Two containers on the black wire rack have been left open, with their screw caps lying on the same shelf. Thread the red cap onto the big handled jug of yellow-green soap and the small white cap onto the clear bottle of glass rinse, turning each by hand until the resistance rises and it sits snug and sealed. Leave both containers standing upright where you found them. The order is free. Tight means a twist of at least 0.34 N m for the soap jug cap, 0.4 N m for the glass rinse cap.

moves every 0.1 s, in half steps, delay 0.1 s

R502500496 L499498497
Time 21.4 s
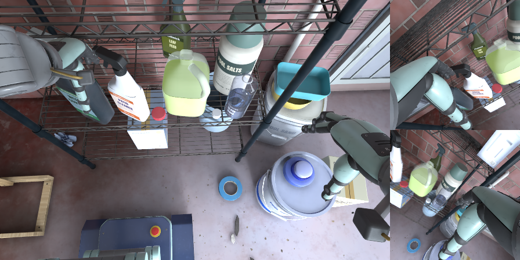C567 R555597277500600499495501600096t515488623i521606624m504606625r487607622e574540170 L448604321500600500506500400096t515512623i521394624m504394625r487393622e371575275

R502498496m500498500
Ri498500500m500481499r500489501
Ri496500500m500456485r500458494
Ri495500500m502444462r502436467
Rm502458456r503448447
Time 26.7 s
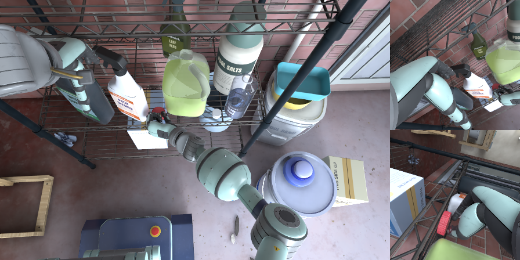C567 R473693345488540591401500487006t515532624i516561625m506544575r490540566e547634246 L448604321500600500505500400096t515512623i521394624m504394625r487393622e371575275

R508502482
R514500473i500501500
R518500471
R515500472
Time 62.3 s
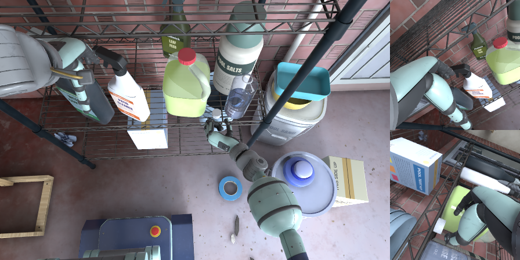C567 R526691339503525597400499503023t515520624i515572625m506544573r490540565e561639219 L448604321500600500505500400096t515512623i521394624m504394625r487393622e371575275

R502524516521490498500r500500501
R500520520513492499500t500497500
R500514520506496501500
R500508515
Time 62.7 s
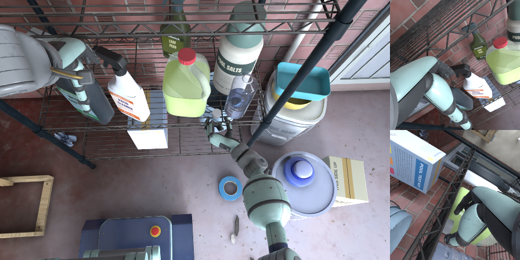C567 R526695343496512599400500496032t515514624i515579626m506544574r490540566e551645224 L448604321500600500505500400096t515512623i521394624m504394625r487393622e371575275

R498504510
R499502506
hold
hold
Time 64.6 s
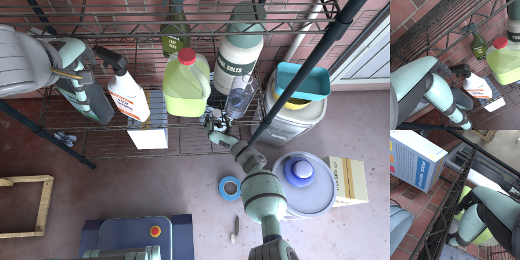C567 R526697346496512599400500496031t515515624i515579626m506544575r490540566e548646229 L448604321500600500506500400069t515511623i515398624m506456575r490460566e371575275

Ri500495500 L500542471500482500500t500491501i500512501e504516502
R501496498t500504500i500494500 L498550466500476500500t500489501i500511500e506494501
Rt500503500i500494500 L497554463500472500500t500489500i500510500e506488501
Rt500503500i500494500 L496558461500472500500t500489500i500511500e514496502
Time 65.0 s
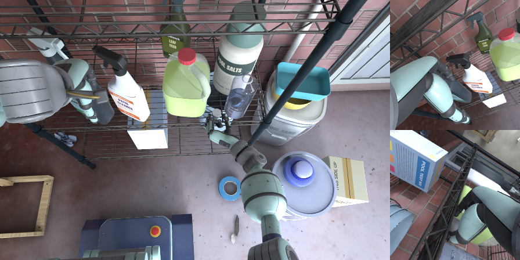C567 R526697346496512599400500496022t515521624i515572626m506544574r490540566e547645230 L447614316500600500521500402051t515500625i515413626m506456574r490460566e372575275

Rt500504500i500494500 L497558462500472500500t500489500i500510500e516500503
Rt500504500i500494500 L495560463500472500500t500489500i500505500e523506504
R499488482t500504500i500494500 L498550466500476500500t500495500i500501500e521500503
R499476458t500501500i500497499 L498542471500480500500t500497500i500506500m500500499r500500499e516508503
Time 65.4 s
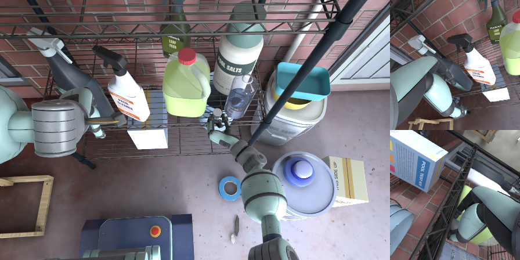C567 R526697346496512599400500496016t515524624i515566626m506544574r490540566e547645230 L447627309500600500540500408033t515487625i515423626m506456574r490460566e374574275

R486462439t501508498i501492497m500500498r500500498 L498524479500486500500t500501500i500502500m500500499r501500500
R464452434503498499500t501514496i502487495m500500497r500500497 Lt500498500m500501500
R440450438502494501500t501517496i502486496 Lt500496500m500500501
R427448448500494500500i502486496m500500497r500500497 Lt500494499i500505499m500500499
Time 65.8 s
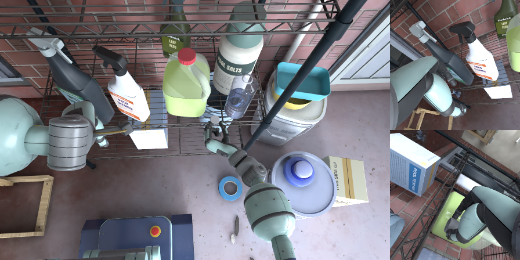C567 R521689334495512599400500495014t515525624i515564625m506544572r490540564e556644216 L446631306500600500547500412030t515486625i515425626m506457574r491460566e377575276

R418448452500494500500m500500497r500500497 Lt499500500i499500500m500499500r499500500
R416450454502494501500t502515496m500500497 Lt500499500i500499500
R416450454502494501500m500500497r500500497 Lm500500501
R417450454500494500500 Li500499500
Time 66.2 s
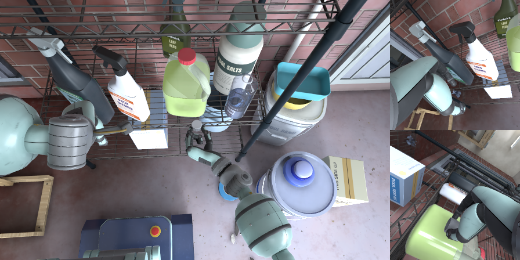C567 R504679324491512599400500491013t515526624i515564625m507544569r490540561e560642207 L446631306500600500547500412027t515483624i515425625m506456574r490460566e377575276

R418450457500492500500m500500497r500501497 Lt500499500
R417450456
R417450454502494501500t501515496m500500497r500501498
R416450454502492501500
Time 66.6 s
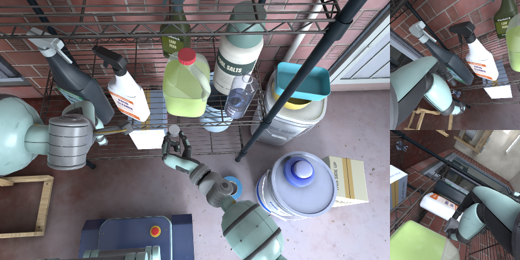C567 R486668315487512598401500487013t515526624i515564625m507544566r490541557e563641205 L446631306500600500547500412026t515482624i515425625m506456574r490460566e377575276

R417450454500492500500m500501497r500501499
R417450454500494500500
R417450454500494500500
R415450455500492500500
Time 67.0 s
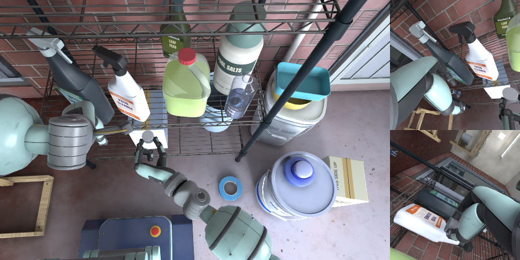C567 R469658306483512598401500483013t515526624i515564625m507545563r490542556e563639209 L446631306500600500547500412026t515482624i515425625m506456574r490460566e377575276

R415450460500492500500
R417450465500494500500
R434458490500494500500
R454468519
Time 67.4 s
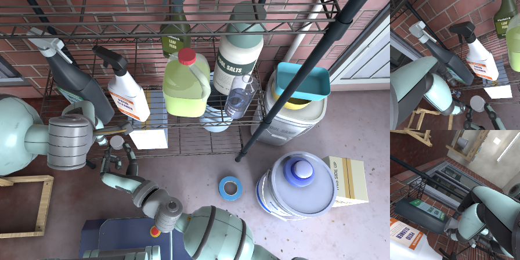C567 R451648298479512597402500479014t515526624i515564625m507545563r490542556e559640219 L446631306500600500547500412026t515482624i515425625m506456574r490460566e377575276

R475482526
R490492513
hold
hold
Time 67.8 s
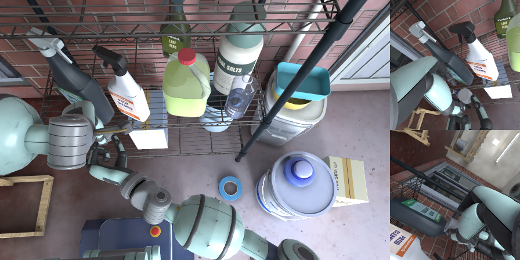C567 R447645303478512597403500477014t515526624i515564625m507545563r490542556e555640228 L446631306500600500547500412026t515482624i515425625m506456574r490460566e377575276

hold
L501500498
R501500498
R503500499
L501498494
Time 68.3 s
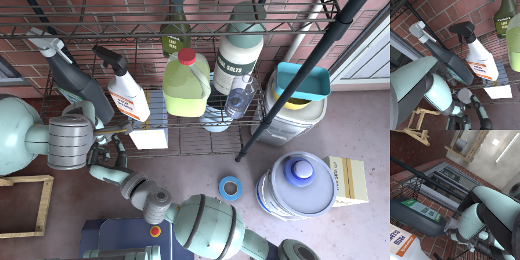C567 R447645303477512597403500477014t515526624i515564625m507545563r490542556e556639228 L446631306500600500547500412026t515482624i515425625m506456574r490460566e377575276

hold
hold
L501498498
L500502500500502500500
L501512503500510500500
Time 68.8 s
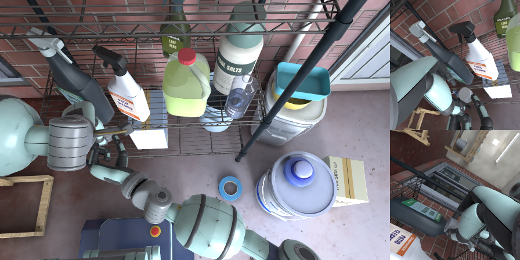C567 R447645303477512597403500477014t515526624i515564625m507545563r490542556e556639228 L446631306500600500547500412026t515482624i515425625m506456574r490460566e377575276

L500524504500516500500
L500534504500518500500
L500538504500516500500
L502536501500510500500
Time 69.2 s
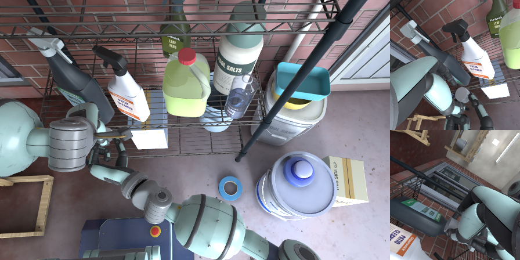C567 R447645303477512597403500477014t515526624i515564625m507545563r490542556e556639228 L447636307500600500538500408026t515482624i515425625m506456574r490460566e375577276

L501530498
L500520496
L500514496e500510500
Le500506500
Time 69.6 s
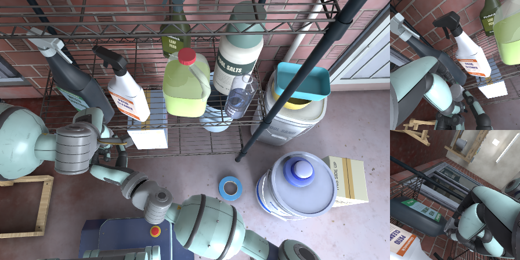C567 R447645303477512597403500477014t515526624i515564625m507545563r490542556e556639228 L447642307500600500534500406025t515481624i515425625m506456574r490460566e374581276

hold
Lt499502500
hold
Lt499498500i500502500
Lt499496500i500505500
Lt499496500
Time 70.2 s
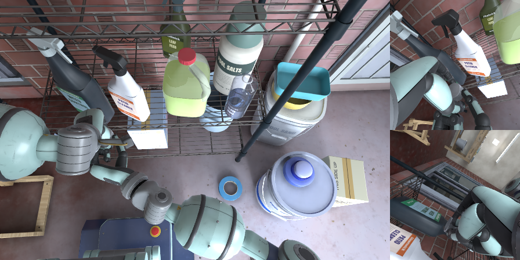C567 R447645303478512597403500477014t515526624i515564625m507545562r490542556e556640228 L447643307500600500534500406024t516480624i515425625m506456574r490460566e374581276

Lt499496500i500505500
Lt500496500i500500499
L501498498t500496500i500499500
Lt500496500
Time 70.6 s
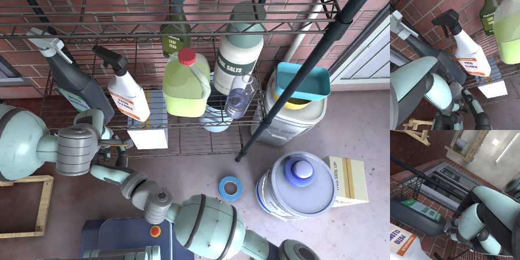C567 R447645303477512597403500477014t515526624i515564625m507545562r490542556e556639228 L447643307500600500534500406018t515475624i515427626m506456574r490460566e374581276

Lt500496500
Lt500499500
Lt500495499i500508499m500500499
Lt501487496i502516497m500500497r500500497
Lt502479493i503522494
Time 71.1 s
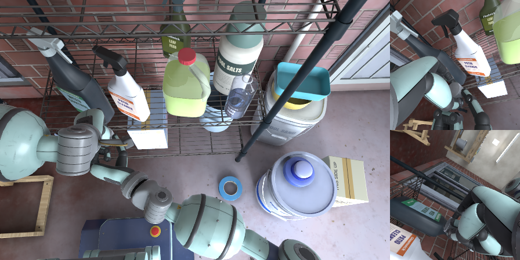C567 R447645303477512597403500477014t515526624i515564625m507545562r490542556e556639228 L447643307500600500534500406015t515472625i515426626m506456574r490460566e375581276

Lm500500497
Lt502479493i502521494m500500497r500500497
Lm500500497
Lm500500497r500500497
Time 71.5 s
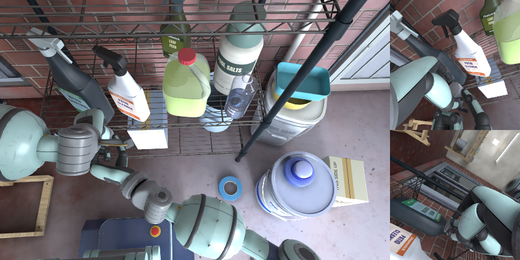C567 R447645303477512597403500477014t515526624i515564625m507545562r490542556e556639228 L447643307500600500534500406013t515471624i516429625m506456570r490460563e375581276

hold
Lm500500497r500499497
hold
Lm500500497r500499497
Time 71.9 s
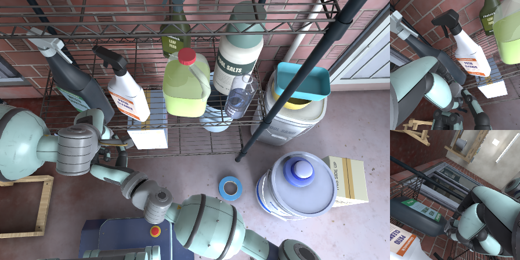C567 R447645303477512597403500477013t515526624i515564625m507545562r490542556e556639228 L447643307500600500534500406013t515471624i515429625m506456566r490459559e375581276

L500496496
hold
Lm500499498r500499499
hold
Rt501514496i502487496r500501499
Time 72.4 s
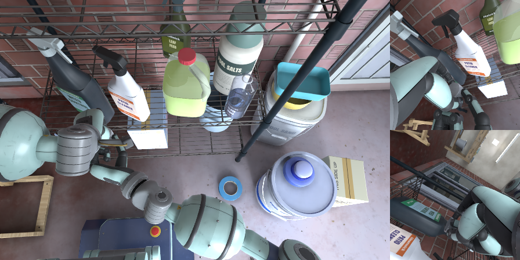C567 R447645303477512597403500477013t514526624i515564625m507545562r490542556e556639228 L447643307500600500534500406013t515470624i515429625m506456563r490458556e374581276

Rt500506499i501494499r500501500
Rt501500500i500501500r500499500 L499498497
Rt500499500r500499501
hold
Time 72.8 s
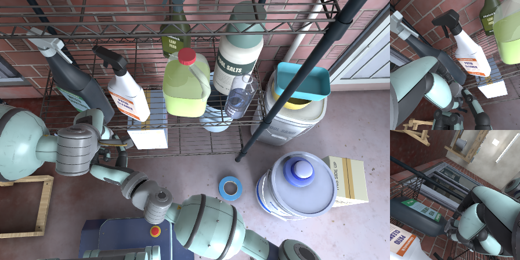C567 R447645303477512597403500477015t514525624i515565625m507545562r490542556e556639228 L447643307500600500534500406013t515470624i515429625m506455563r490458556e374581276

Rt500499500i500500499
Rt500498500i500501500
Rt501494500i500507500m500499502r500500501
Rt501492500i500512500m500499506r500499505
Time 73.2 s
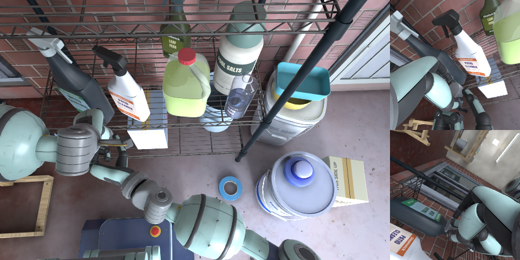C567 R447645303477512597403500477018t514523624i515567625m507545563r490542557e556639228 L447643307500600500534500406013t515471624i515429625m506455563r490458556e374581276

Rt501492500i500512500m500498507r500498506
Rt500496500i500506500m500499507r500498506
Rm500500506r500499505
R500500496m500500502
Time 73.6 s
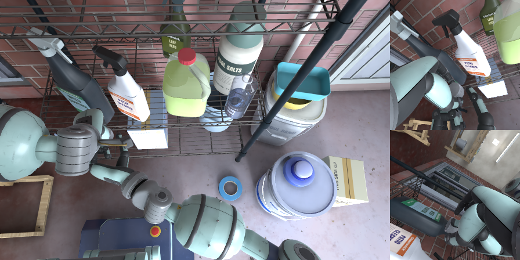C567 R447645303477512597403500477030t515515624i515579625m507543570r490540563e556639228 L447643307500600500534500406013t515470624i514429625m506455563r490458556e374581276

R505506480m499500503
R511516457m499500503r500500502
R534528449500502500500m500501502r500500501
R560532463502504501500
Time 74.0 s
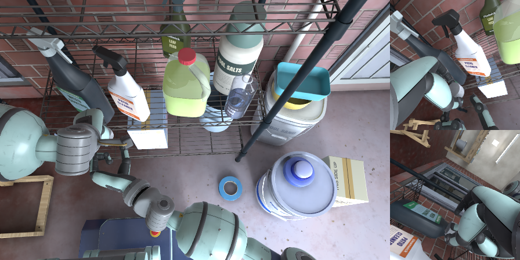C567 R449647297477512597403500477030t515515624i515578625m506543574r490540566e557640224 L446643307500600500534500406013t515471624i514429625m506455563r490458556e374581276

R582532493504506500500
R591528521504508500500
R596524536504510500500 L501498498500486500500
R598522541504510500500 L502494496500466500500
